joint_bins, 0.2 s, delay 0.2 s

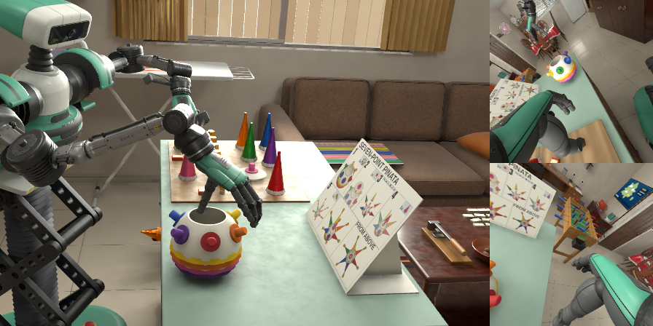R joints 90 37 -50 56 58 -77 8, 704 -331 274, 1 0 -100, 100 3 1, 96, tips 15 -12 123, 21 106 124, 4 106 125, -13 107 122, -28 104 102. L joints 58 92 -43 133 109 -59 -21, 372 223 202, 0 0 -100, -51 86 0, 54, tips 15 -12 124, 24 -81 126, 6 -82 126, -10 -41 66, -21 -39 59. Torso joints 239. Base. Camera 977 -1318 801, -22 90 -37, 96 27 7

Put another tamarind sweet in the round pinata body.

128 128 128 128 128 128 128 255 128 128 128 128 128 128 128 128 128 128 128 128 128 128 128 140 157 102 117 156 117 73 145 128 128 128 128 128 128 128 128 128 128 128 128 128 128 128 128 128 128 128
